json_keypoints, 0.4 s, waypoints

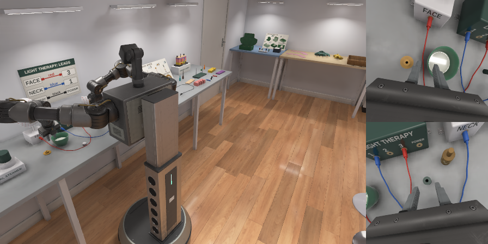R 590 22 100, 44 3 -90, 8 -100 0, 40. L 560 335 94, 43 -8 -90, 8 -99 13, 30. Base. Camera -859 759 909, 54 -68 -49, -78 -62 1
{"right": {"points": [536.9, 17.9, 207.7, 587.4, 52.0, 100.0, 592.0, -8.3, 100.1]}, "left": {"points": [508.9, 344.7, 202.0, 562.5, 309.9, 97.4, 558.3, 359.6, 90.8]}, "base": [0.0, 0.0, 0.000]}

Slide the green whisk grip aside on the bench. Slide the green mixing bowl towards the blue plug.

{"right": {"points": [542.8, 17.4, 196.1, 593.4, 51.5, 88.5, 597.9, -8.9, 88.5]}, "left": {"points": [513.6, 341.6, 192.0, 567.3, 306.8, 87.4, 563.1, 356.5, 80.8]}, "base": [0.3, 0.0, 0.000]}
